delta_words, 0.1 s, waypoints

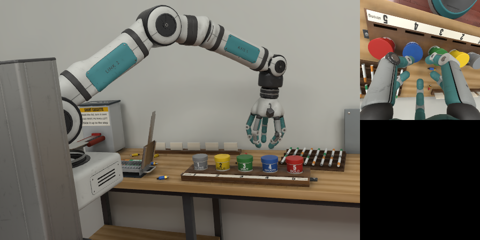R 253 314 1159, -13 99 5, -43 -10 89, 51, tips 0 -33 147, 31 -10 147, 20 27 147, -20 28 147, -32 -10 147. Base. Camera 427, -2 18 98, 100 9 0

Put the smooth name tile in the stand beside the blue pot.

R left 9 up 5 away 26 tipaway 1 cw 9 tipleft 2 close 25t500514495i481507492m489485493r511485493l518506493 B500500500
